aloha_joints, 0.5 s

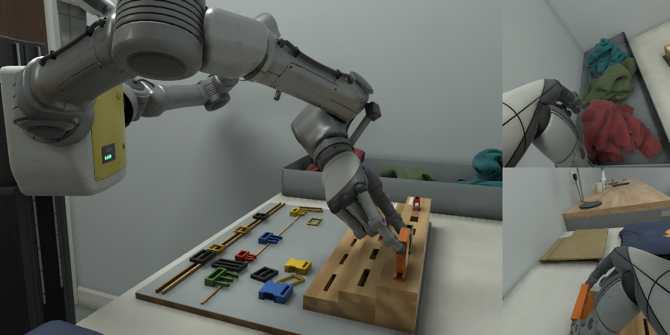R joints 94 66 -98 94 -123 99 -2, 678 -427 123, 64 -28 -71, -43 -90 -2, 33, tips 13 18 133, 17 86 135, 7 48 68, -11 47 60. L joints 61 73 -23 123 75 -100 56, 590 326 294, 0 0 -100, -100 0 0, 104, tips 9 10 133, 25 -112 135, 6 -113 135, -11 -113 131. Torso joints 591. Base. Camera 490 -987 329, -3 98 -19, 100 3 0
[1.063, 1.270, -0.395, 2.152, 1.308, -1.751, 0.971, 1.00, 0.009, 0.010, 0.133, 0.025, -0.112, 0.135, 0.006, -0.113, 0.135, -0.011, -0.113, 0.131, 1.640, 1.151, -1.706, 1.643, -2.155, 1.722, -0.039, 0.32, 0.013, 0.018, 0.133, 0.017, 0.086, 0.135, 0.007, 0.048, 0.068, -0.011, 0.047, 0.060, 0.591, 0.000, 0.000, 0.000]

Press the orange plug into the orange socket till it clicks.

[1.064, 1.273, -0.391, 2.156, 1.312, -1.753, 0.973, 1.00, 0.009, 0.010, 0.133, 0.025, -0.112, 0.135, 0.006, -0.113, 0.135, -0.011, -0.113, 0.131, 1.649, 1.160, -1.704, 1.659, -2.147, 1.734, -0.044, 0.34, 0.013, 0.017, 0.133, 0.017, 0.087, 0.135, 0.007, 0.048, 0.068, -0.011, 0.047, 0.060, 0.590, 0.000, 0.000, 0.000]
